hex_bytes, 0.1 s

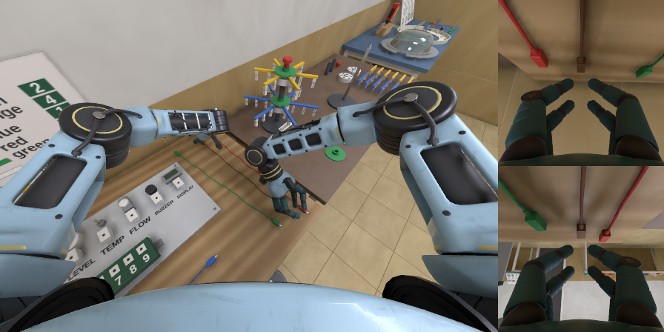R 147 505 195, 54 68 -50, 68 0 73, 20, tips 18 -18 131, 19 18 131, -19 18 131, -19 -18 131. L -218 505 536, -54 68 50, -68 0 -73, 19, tips 19 18 131, 19 -18 131, -19 -18 131, -19 18 131. Base. Camera 563, 0 81 58, 100 0 0

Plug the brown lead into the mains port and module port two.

8357FB839800800800D2F8008008008008008008008008008008008008357F982F800800800D4B800800800800800800800800800800800800800800800
